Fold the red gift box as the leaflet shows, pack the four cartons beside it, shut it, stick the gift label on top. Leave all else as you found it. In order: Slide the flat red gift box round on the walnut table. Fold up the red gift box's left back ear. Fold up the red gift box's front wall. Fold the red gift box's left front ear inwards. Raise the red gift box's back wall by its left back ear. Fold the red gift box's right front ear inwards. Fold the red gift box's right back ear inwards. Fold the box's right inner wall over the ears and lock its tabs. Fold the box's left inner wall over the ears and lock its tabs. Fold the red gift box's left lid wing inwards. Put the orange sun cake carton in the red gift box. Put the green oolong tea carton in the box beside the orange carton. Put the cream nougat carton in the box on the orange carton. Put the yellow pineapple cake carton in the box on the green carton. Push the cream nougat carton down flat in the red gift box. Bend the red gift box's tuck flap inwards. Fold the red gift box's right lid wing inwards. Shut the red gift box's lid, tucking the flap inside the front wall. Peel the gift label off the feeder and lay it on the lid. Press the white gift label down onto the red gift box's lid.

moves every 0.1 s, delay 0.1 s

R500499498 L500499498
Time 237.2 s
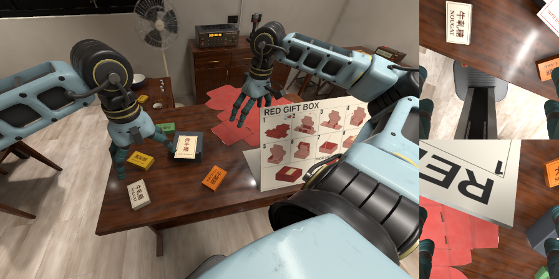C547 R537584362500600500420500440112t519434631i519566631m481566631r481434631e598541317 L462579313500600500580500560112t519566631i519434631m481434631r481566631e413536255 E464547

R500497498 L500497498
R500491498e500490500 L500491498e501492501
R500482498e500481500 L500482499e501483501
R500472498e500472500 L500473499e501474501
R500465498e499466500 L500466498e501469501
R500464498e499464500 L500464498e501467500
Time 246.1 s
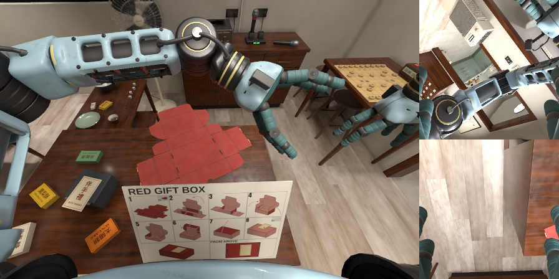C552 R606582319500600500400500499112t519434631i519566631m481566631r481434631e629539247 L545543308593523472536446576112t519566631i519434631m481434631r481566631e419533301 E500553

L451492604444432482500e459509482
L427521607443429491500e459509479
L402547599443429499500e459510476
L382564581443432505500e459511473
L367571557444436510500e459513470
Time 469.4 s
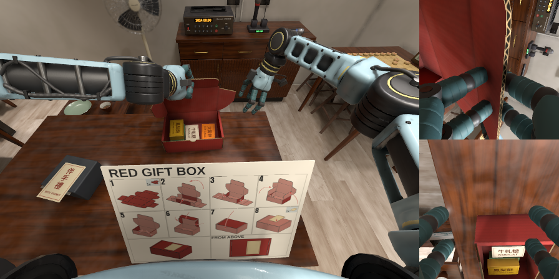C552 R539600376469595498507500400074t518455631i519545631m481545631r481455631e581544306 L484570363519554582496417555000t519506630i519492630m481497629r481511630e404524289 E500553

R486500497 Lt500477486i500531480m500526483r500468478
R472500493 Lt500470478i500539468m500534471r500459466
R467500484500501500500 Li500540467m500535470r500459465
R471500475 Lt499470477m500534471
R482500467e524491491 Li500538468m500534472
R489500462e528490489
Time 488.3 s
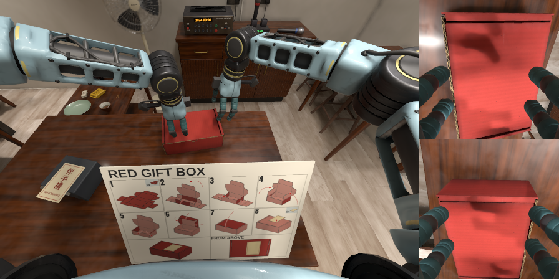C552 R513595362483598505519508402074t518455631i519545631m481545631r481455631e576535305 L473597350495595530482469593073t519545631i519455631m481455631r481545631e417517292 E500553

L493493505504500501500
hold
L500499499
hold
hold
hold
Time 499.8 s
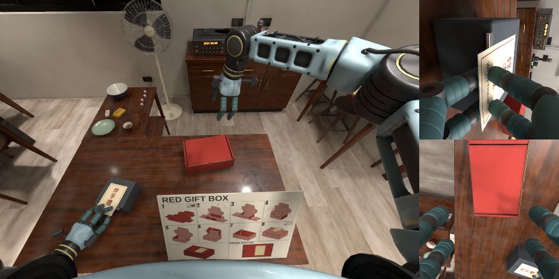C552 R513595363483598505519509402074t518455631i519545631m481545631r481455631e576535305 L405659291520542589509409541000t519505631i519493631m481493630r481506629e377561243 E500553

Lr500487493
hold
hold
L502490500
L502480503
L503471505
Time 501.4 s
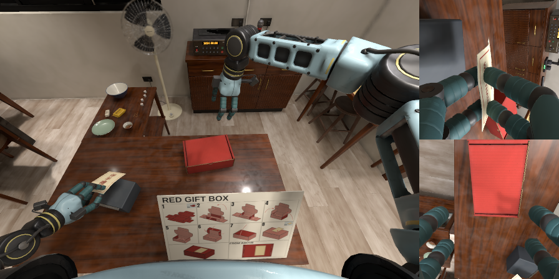C552 R513595363483598505519509402074t518455631i519545631m481545631r481455631e576535305 L407631303517557580513418556000t519501629i519491632m481492630r481504628e379536220 E500553

Lt500494497r500492497
hold
hold
L501499499i500524486
R504505504502500501500 L507497505
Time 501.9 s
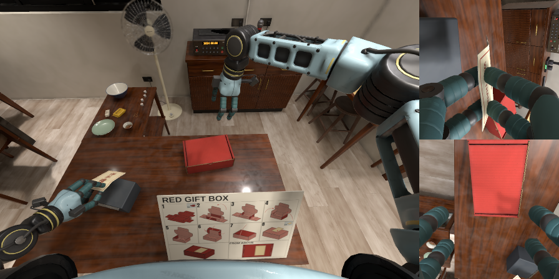C552 R513595363483598505519509402074t518455631i519545631m481545631r481455631e576535305 L408630303517558580512418556000t519501629i519491632m481493630r481504628e380535220 E500553

R509515515504500502500 L517495516501499499500
R514526528507500504500 L531492530502499497500
R519535538510499505500 L543489542503500494500
R521538542511499505500 L551487550503500493500
R521537541511500505500 L556485554501499493500
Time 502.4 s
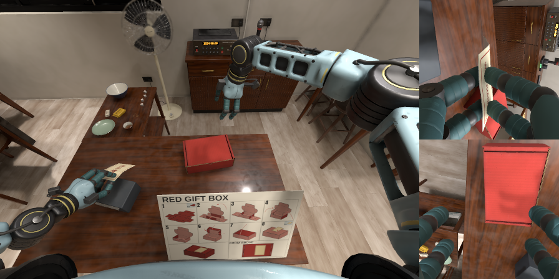C552 R517604374478597513519518404074t518455631i519545631m481545631r481455631e576542306 L419627316519555581508416554000t519502629i519491632m481493630r481504628e377541229 E500553

R517529532509500504500 L557483556498492498500
R511518519 L557483555493481507500
R506508508504500501500 L557485550489474514500e521569591
L561488544488477513500t500494498r500493497e536567596
L566488541491483509500e549555593
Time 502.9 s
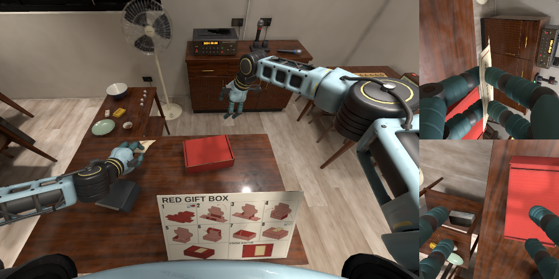C552 R521612382475594521519526405074t518455631i519545631m481545631r481455631e576548307 L440621338498561580500420561000t519502629i519491632m481493630r481504629e380564256 E500553

L570488538495488505500i500524485
L573488534498491502500
L575490526500493500500
L576491520501495499500
L577492515502496498500
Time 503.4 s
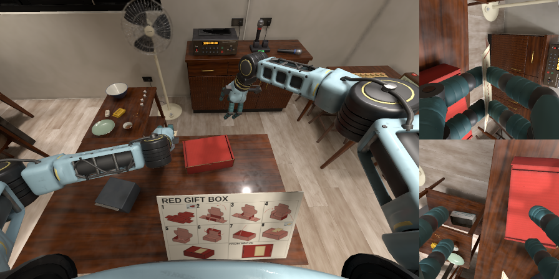C552 R521612382475594521519526405074t518455631i519545631m481545631r481455631e576548306 L468618351486564575495423564000t519503630i519492631m481493630r481505629e404579284 E500553

L577494512503497498500
L577495510503497497500
L574495509503498497500
L567496507503498497500
L555496505
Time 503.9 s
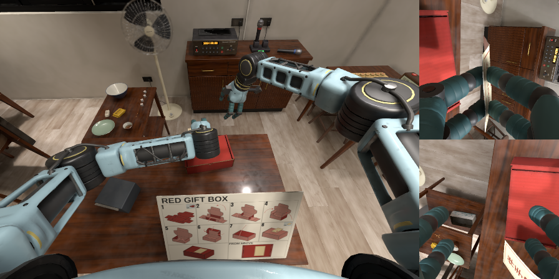C552 R521612382475594521519526405074t518455631i519545631m481545631r481455631e575548306 L497617356485563576490422562000t519503630i519493631m481494630r481505629e431584296 E500553

L535497503502499499500
hold
hold
hold
hold
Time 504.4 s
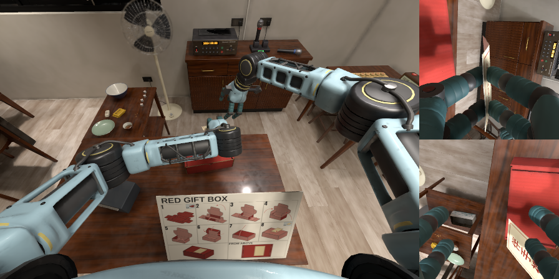C552 R521612382475594521519526405074t518455631i519545631m481545631r481455631e575548306 L506616358484562577489421561000t519503630i519493631m481494630r481505629e440583297 E500553

hold
hold
hold
R498499498 L498500499
hold
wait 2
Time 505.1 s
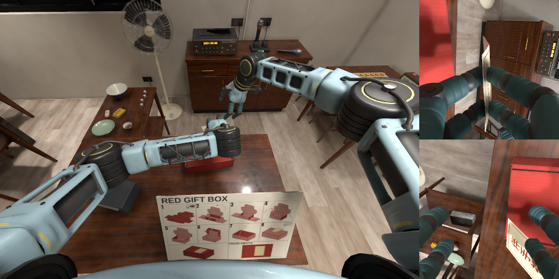C552 R521612382475594521519526405074t518455631i519545631m481545631r481455631e575548306 L506616358484562577489421561000t519503630i519493631m481494630r481505629e440584297 E500553

R500499498
hold
hold
Le498486508
Le499469516
Le499454521
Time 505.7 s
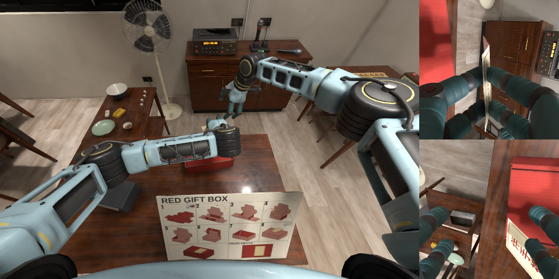C552 R521612382475594521519526405074t518455631i519545631m481545631r481455631e575548306 L506616358485562577489421561000t519503630i519493631m481494630r481505629e440580299 E500553

L499499499e503446521
Re497498501 Le506442518
Le511440514
Le518438510
hold
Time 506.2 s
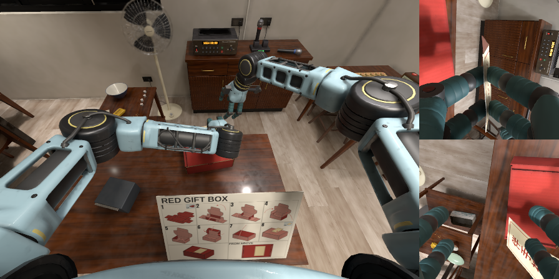C552 R521612382475594521519526405074t518455631i519545631m481545631r481455631e575547306 L506616357485561578489421560000t519504630i519493631m481494630r481505629e443558306 E500553

Re497503501 Le520451501
L498499499
hold
hold
hold
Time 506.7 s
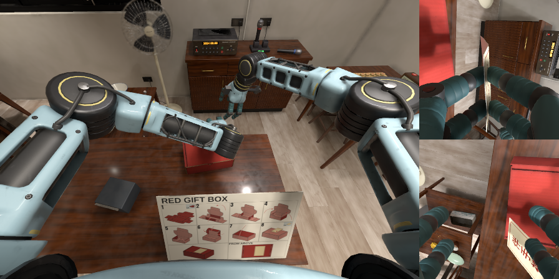C552 R521613382475594521519526405074t518455631i519545631m481545631r481455631e575548306 L506617358485561578489421560000t519504630i519493631m481494630r481505629e447546306 E500553

hold
L499500499
R500504498e497505501 L499505499e501506500
R500512498e497513501 L499513499e501513500
R499522498e496521501 L500523499e501521499
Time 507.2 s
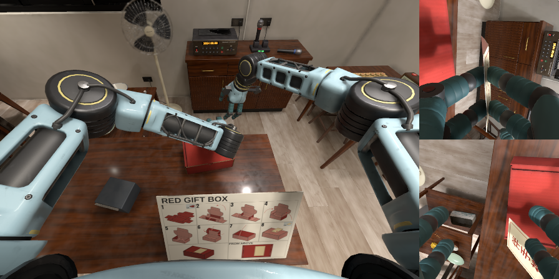C552 R521613382475594521519526405074t518455631i519545631m481545631r481455631e575547306 L505617358484562577489421561000t519504630i519493631m481494630r481505629e448546306 E500553

R499529499e496529501 L500529499e502528500
R499529499e497529501 L500529499e501528499
R500528499e498530500 L499527499e500529500
R500528498e498530500 L499527499t499491496e500529500
R500527498e498531500 L499527499e499530500
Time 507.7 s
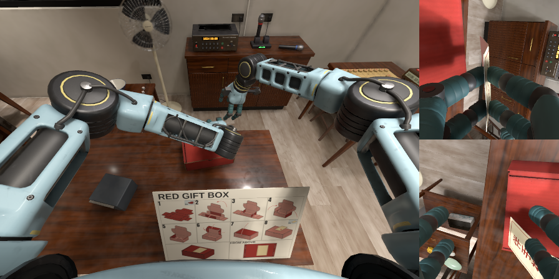C552 R521614382475594521519526405074t518455631i519545631m481545631r481455631e575547306 L505618358484562577489421561000t519504630i519493631m481494630r481505629e448546306 E500553

R500524498e498529500 L499524499e499528500
R500516499e498521500 L499516499e499520500
hold
R499502498
hold
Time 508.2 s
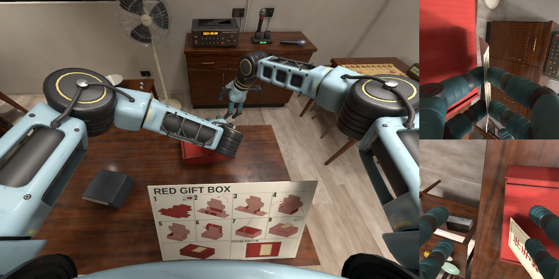C552 R521612382475594521519526405074t518455631i519545631m481545631r481455631e575547306 L505616358484562577489421561000t518504630i519493631m481494630r481505629e448545306 E500553

hold
L500500499
hold
L500503499
L499512500500500499500
R495500498 L500521500
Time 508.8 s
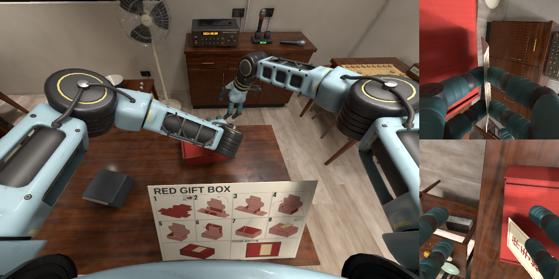C552 R521612382475594521519526405074t518455631i519545631m481545631r481455631e575547306 L505617358484562577489421561000t518504630i519493631m481494630r481505629e448546306 E500553

R480503495 L500526495498500499500
R462508492 L501525490497500499500
R446513489 L501523486496500499500
R441518487501500500500 L502521485496500499500
R451527489503500501500 L502520486496500499500
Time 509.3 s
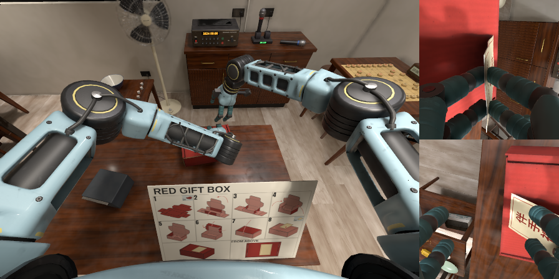C552 R507616380475594521519526405074t518455631i519545631m481545631r481455631e566549307 L506627355485565575488424564000t518504630i519493631m481494630r481505629e450551306 E500553

R468535491504500501500e477517500 L502517488497500499500
R485539494504500501500 L501512492
R495536496504500501500 L501506495
R499530497
R500523498
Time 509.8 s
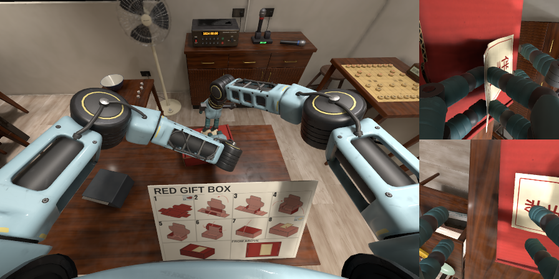C552 R499630378474593525518531407074t518455631i519545631m481545631r481455631e560556307 L507632352486567573487426565000t518504630i519493631m481494630r481505629e450554306 E500553

R500518498
R500513499
R500511499
Ri500501501
Ri500503502
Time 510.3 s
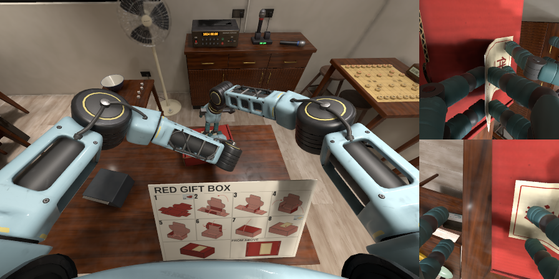C552 R499633378475594524519530406071t518455631i519542629m481545631r481455631e558558308 L507632353485567573487425565000t518504631i519493631m481494630r481506629e451554307 E500553

hold
Ri500505503
Lt500492496i500520488m500514492r500492497
Ri500506503 Lt500496499i500509496m500507497r500497499
Ri500507502 Lt500501500i500499500m500499500r500501500
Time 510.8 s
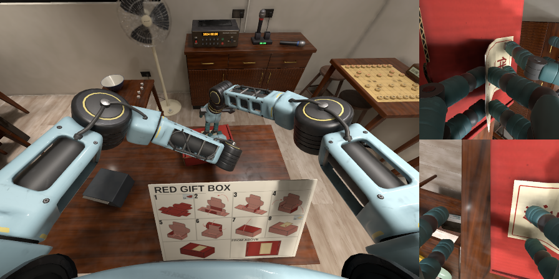C552 R499633378475594524519529406071t518455631i519542631m481545631r481455631e558558308 L507632353486567573487425565000t518504631i519493631m481494630r481506629e451555307 E500553

Lt500503500i500497500m500497500r500503500
Ri500508502 Lt500504500i500496500m500495500r500505500
Ri500509501 Lt500515500i500487500m500486501r500514501
Lt500520500i500482500m500477500r500517501
Ri500510501 Lt500516500i500486500m500476499r500514501
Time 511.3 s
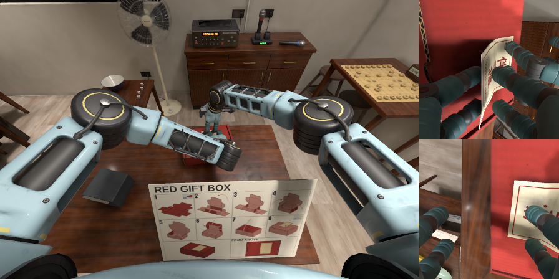C552 R499633378475594524519529406071t518455631i519542631m481545631r481455631e558558308 L507632353485567573487425565019t518518631i519482631m481481631r481517630e450554307 E500553

Ri500510501 Lm500480498
Ri500511501 Lm500486498r500504500
hold
L502499496
Ri500511500 L502498495497501499500m500494500
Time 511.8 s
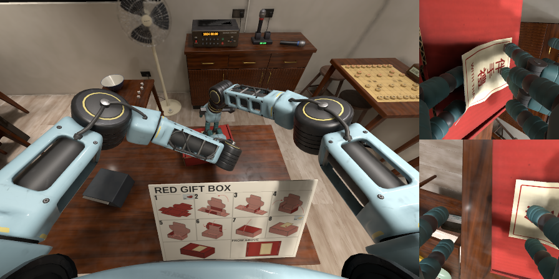C552 R499633378475594524519529406072t518455631i519543632m481545631r481455631e558558308 L507632353486567573487425565036t518526631i519474631m481464629r481525631e451554307 E500553

Ri500512500 L501496495496500499500m500507502
Ri500513500 L501495494494500499500m500511502
Ri500514500 L502494490492500499500m500511501
Ri500514499 L503493486490500498500
L504491482488500498500m500503500
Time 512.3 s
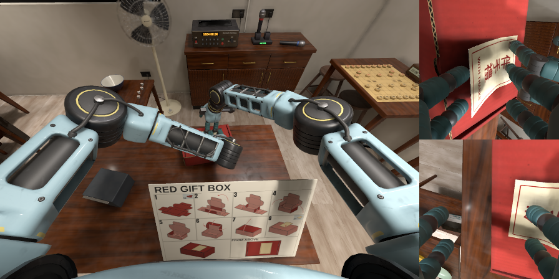C552 R499633378475594524519529406072t518455631i519543632m481545631r481455631e557558308 L508630349487573567486431571036t518526631i519474631m481473631r481526631e449553308 E500553

Ri500515499 L504490480486500497500
L504488479484500497500
Ri500515499 L504487479484500497500
Ri500516499 L503489484487500498500
L502493490
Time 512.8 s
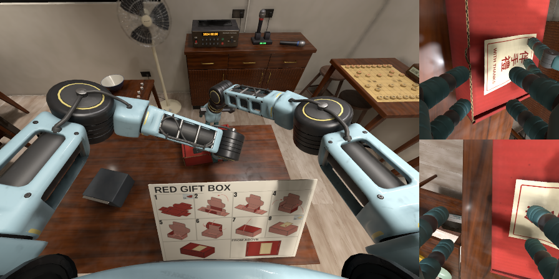C552 R499633378475594524519529406072t518455631i519543631m481545631r481455631e558558308 L509626341490585552483447583036t518526631i519474631m481474631r481526631e444550308 E500553

Ri500516499
L500500499498500500500
Ri500517499
hold
R500507500 Lt500495500i500505500m500508500r500493500
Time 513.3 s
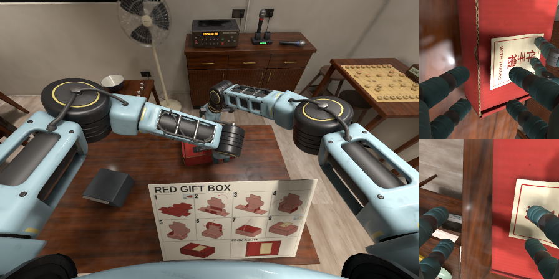C552 R499633378475594524519529406073t518455631i519543631m481545631r481455631e558558308 L509625339490587549483450585036t518526631i519474631m481474631r481526631e444550308 E500553

R500497500i500518498 Lm500510500r500490500
R504487499 Lt500495500i500505500m500505500r500496500
R514478496501502502500 Lt500495500i500505500m500505500r500496500
R529473492499503501500i500506499e537476500 Lt500495500i500505500m500503500r500497500
R547476487497505500500i500491501e547476497 Lt500498500i500502500m500501500r500499500
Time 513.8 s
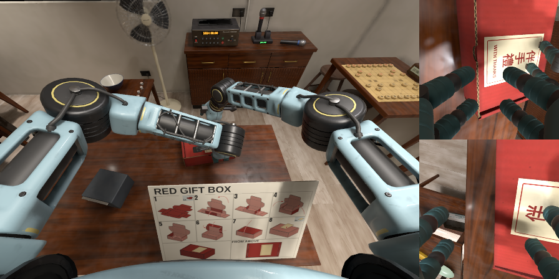C552 R502628377474593525517530406089t518455631i519560630m481545631r481455631e565554307 L509625338490587549483450585021t518518631i519481631m481482631r481518631e444549306 E500553

R561483484495506500500i500486501e555480493 Lt500496498i500506498m500506498r500494498
R570489483494507500500e557484488 Lt500499500i500501500m500501500r500499500e502498501
R574492482493508500500 L499501504499500499500t500495499i500508498m500508498r500492498
R574493481493508499500 L497500516495500499500t500491497i500514495m500513495r500487495
R571493481493507499500 L494501529490500498500t500501501i500500501m500498501r500502501
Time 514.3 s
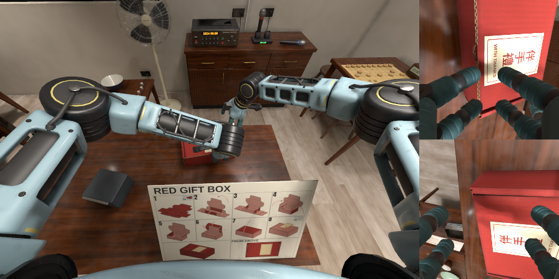C552 R528623371477595521508524403075t518455631i519546631m481545631r481455631e587547303 L509625340491587548483451586008t518513630i519488629m481489629r481511629e443549307 E500553

R562494483494506499500 L492501540486500497500
R550495487495505499500e529495483 L490503546483500496500i500492503
R531496492e516496490 L490505547481500496500
L490510543479500496500
L493518531478500495500
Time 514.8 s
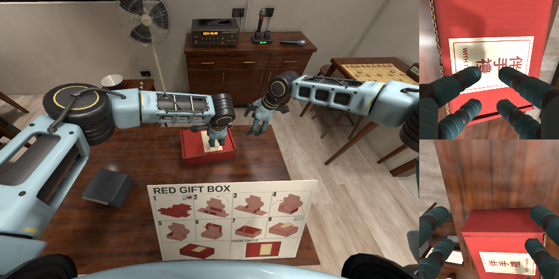C552 R546621367479596518502518402075t518455631i519546631m481545631r481455631e599545296 L506627357494597525482474595015t518516631i519484631m481484631r481516631e445553306 E500553

R501499498 L495525518479500495500
L497527507483500495500
L498524502488500497500
L499519499
L499513498
